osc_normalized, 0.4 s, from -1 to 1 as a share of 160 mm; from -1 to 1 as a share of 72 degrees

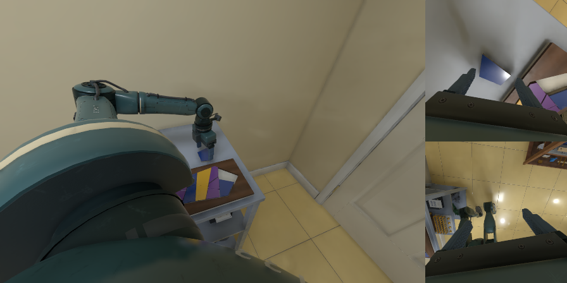R 320 -266 296, 0 0 -100, 0 -100 0, 110. L 354 467 41, 0 0 -100, -7 -100 0, 86. Base. Head 52 40. Camera 82 67 501, 48 60 -64, 78 -62 0

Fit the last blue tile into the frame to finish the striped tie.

[0.000, 0.000, 0.000, 0.000, 0.000, 0.000, -1.00, 0.005, 0.008, -0.011, -0.004, -0.004, 0.006, -0.57, 0.000, 0.000, 0.000, 0.000, 0.000]
